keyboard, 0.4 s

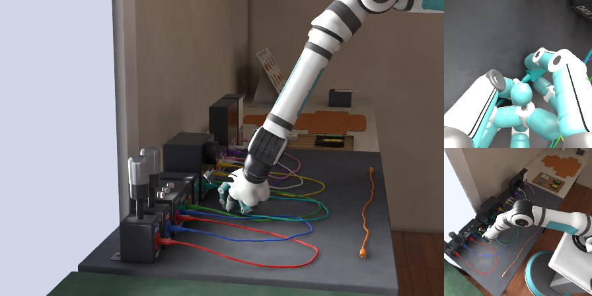R 35 518 1633, -26 78 57, 77 -19 61, 24, tips 0 13 126, 26 -8 148, 16 23 149, 13 -13 102, 22 8 80. Base. Camera 519, 0 21 98, 100 0 0

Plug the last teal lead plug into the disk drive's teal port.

> z3 thumb 0 0 1 index -12 4 -4 middle -4 -6 -2
